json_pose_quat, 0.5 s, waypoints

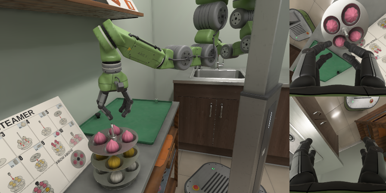R 410 -342 212, 0 0 -100, 0 100 0, 126, tips 18 -74 147, 18 74 147, -18 74 147, -18 -74 147. L 145 702 237, 9 -2 -100, 35 94 1, 29, tips 19 23 146, 18 -23 147, -18 -23 146, -18 22 146. Base. Camera -342 1002 490, 70 -63 -33, -68 -73 -5
{"right": {"position": [0.410, -0.342, 0.212], "rotation": [0.001, 0.000, -1.000, 0.001], "gripper": 0.126, "thumb": [0.018, -0.074, 0.147], "index": [0.018, 0.074, 0.147], "middle": [-0.018, 0.074, 0.147], "ring": [-0.018, -0.074, 0.147]}, "left": {"position": [0.145, 0.702, 0.237], "rotation": [0.046, 0.178, 0.983, -0.004], "gripper": 0.029, "thumb": [0.019, 0.023, 0.146], "index": [0.018, -0.023, 0.147], "middle": [-0.018, -0.023, 0.146], "ring": [-0.018, 0.022, 0.146]}, "base": [0.000, 0.000, 0.000]}

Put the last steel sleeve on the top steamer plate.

{"right": {"rotation": [0.001, 0.000, -1.000, 0.000]}, "left": {"position": [0.225, 0.597, 0.219], "rotation": [0.113, -0.085, 0.990, 0.010], "gripper": 0.030, "index": [0.018, -0.022, 0.147], "middle": [-0.018, -0.022, 0.146]}}
